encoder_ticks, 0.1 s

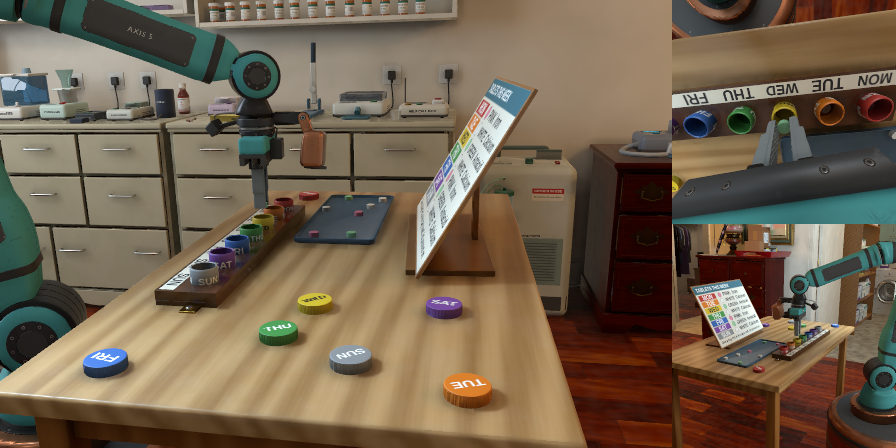R joints -9 -16 128 0 68 19, 459 60 835, 0 0 -100, 18 98 0, 17. Camera 489 -1068 1091, 9 96 -26, 99 -10 -3
1949,1862,3509,2045,2820,2263,17

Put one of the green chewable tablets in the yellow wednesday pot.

1949,1863,3512,2045,2816,2263,12
